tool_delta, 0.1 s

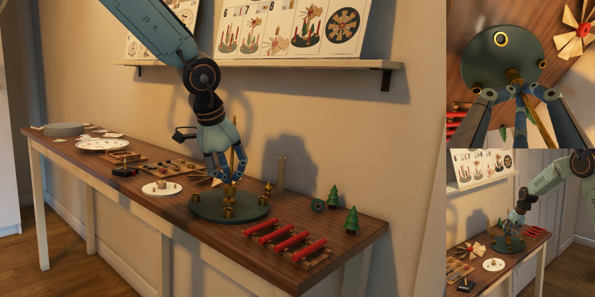R 22 227 727, 28 91 32, 65 -42 63, 4, tips 0 -8 146, 9 5 146, -10 6 146. Base. Camera 305, 1 22 98, 100 -4 0

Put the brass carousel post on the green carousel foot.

R500498504500500500496t500507497i491496495m510495494 B500500500
